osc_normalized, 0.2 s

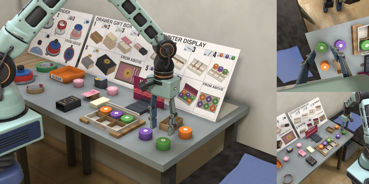R 465 -258 85, 0 0 -100, -7 100 0, 64. Base. Camera -462 -1049 739, 66 64 -40, 70 -71 0

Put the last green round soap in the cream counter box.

[-0.005, -0.025, -0.050, 0.000, 0.000, 0.000, 0.08, 0.000, 0.000, 0.000]
